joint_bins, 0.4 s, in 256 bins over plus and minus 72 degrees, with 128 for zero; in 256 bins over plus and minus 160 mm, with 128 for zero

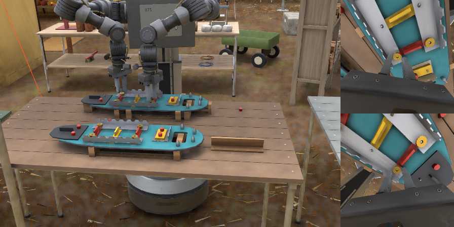R joints 107 25 -126 136 -59 -9 151, 368 -203 94, 0 0 -100, 68 -73 0, 27. L joints 103 -11 -119 86 -60 15 -130, 483 -47 93, 0 0 -100, -68 73 0, 27. Torso joints 730. Base. Camera 2114 62 734, -91 -1 -41, 0 100 -3

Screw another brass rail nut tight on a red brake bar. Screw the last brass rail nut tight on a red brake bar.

126 130 132 128 124 129 41 63 120 131 141 124 112 121 209 63 128 128 128 128
